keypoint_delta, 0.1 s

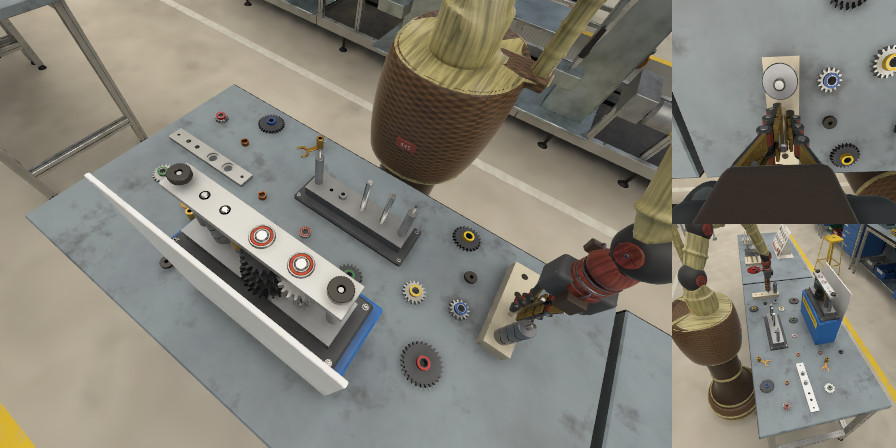R 437 597 168, 0 100 0, -81 0 58, 6. Base. Camera 675, 7 86 51, 100 -8 0

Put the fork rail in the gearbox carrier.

R494467506495500504505500497 B500500500
